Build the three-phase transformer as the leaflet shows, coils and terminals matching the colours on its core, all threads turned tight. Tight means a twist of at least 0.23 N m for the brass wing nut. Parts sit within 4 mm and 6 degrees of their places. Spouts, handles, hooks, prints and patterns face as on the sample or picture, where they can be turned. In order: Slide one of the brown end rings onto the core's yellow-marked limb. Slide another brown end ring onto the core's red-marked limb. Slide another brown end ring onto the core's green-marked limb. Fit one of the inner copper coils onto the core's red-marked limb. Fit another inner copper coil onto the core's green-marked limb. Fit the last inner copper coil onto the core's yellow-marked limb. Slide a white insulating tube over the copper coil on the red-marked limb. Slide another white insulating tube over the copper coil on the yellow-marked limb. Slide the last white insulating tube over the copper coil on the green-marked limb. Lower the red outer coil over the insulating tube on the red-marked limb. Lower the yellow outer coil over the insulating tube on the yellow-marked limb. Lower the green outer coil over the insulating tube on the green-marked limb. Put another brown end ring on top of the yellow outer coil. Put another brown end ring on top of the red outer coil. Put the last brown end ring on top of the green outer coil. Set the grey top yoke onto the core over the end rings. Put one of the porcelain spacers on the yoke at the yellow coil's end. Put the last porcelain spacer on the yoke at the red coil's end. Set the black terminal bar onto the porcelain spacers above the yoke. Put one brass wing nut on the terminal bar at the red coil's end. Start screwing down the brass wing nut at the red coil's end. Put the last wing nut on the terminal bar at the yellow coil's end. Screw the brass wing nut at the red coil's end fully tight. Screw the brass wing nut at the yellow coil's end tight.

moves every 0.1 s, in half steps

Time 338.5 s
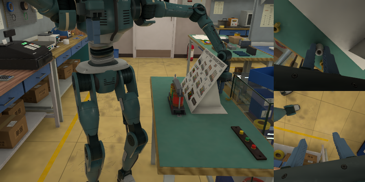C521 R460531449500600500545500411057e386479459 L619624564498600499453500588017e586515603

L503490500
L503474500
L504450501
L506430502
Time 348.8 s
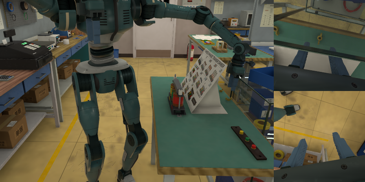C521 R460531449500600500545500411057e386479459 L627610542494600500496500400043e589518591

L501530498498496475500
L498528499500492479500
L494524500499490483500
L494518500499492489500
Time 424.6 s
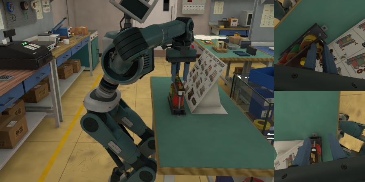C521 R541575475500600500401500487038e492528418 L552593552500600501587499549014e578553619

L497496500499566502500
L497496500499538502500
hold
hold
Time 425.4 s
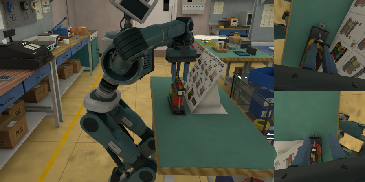C521 R541575475500600500401500487038e492528418 L552593552500600502600500508014e578556619

hold
L497496500499514502500
L497496500499526502500
L497496500499520502500
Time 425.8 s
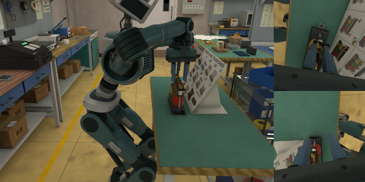C521 R541575475500600500401500487038e492528418 L552593552500600502600500499014e578556618

hold
hold
L497496500499516502500
L497496500499528502500
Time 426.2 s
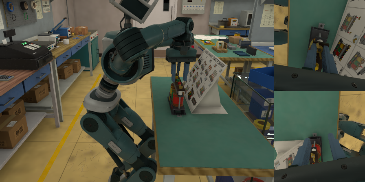C521 R541575475500600500401500487038e492528418 L552593552499600501600501492014e579557618

L497496500500522500500
hold
hold
L497496500499506502524
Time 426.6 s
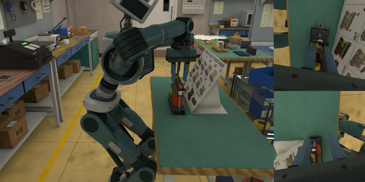C521 R541575475500600500401500487038e492528418 L552593552500600502599500487014e579557618

L497496500499500502500
L499492502499494502500e498488506
L502486501500488500500
L500468503500484500500
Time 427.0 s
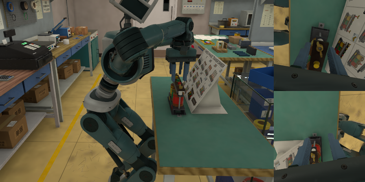C521 R541575475500600500401500487038e492528418 L551591552500600501600501494038e578555619

L501450508500484500500
L506440521500482500500
L510440535500480500500e481452541
L511452552500476500500e470452563
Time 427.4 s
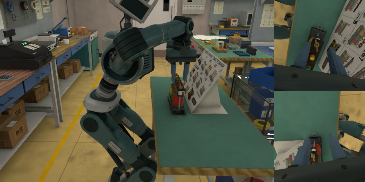C521 R541575475500600500401500487038e492528418 L552578558500600500600500508038e576547624

L514464564501472498500e466472574
L516480574501472498500e461492580
L517492578501472498500
L516498571500476500500
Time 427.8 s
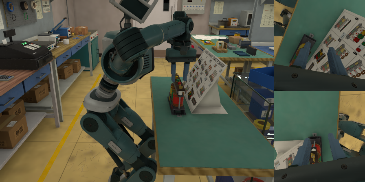C521 R541575475500600500401500487038e492528418 L555574574501600500596499530038e567544641

L512500557502482501500
L509500539503488500500
L505500522501492498500
L502500510
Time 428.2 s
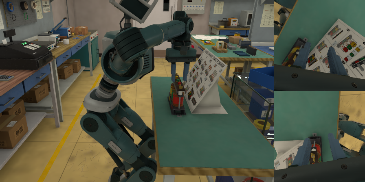C521 R541575475500600500401500487038e492528418 L557574581501600501593499537038e561547650

hold
L500500500
L500500500
hold
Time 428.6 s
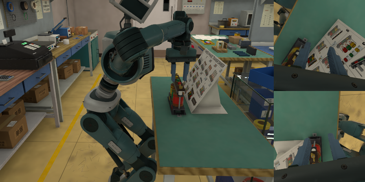C521 R541575475500600500401500487038e492528418 L557574581501600501593499537038e561547650

hold
hold
hold
hold
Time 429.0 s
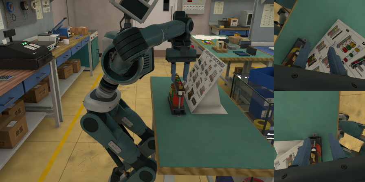C521 R541575475500600500401500487038e492528418 L557574581501600501593499537038e561547650

done
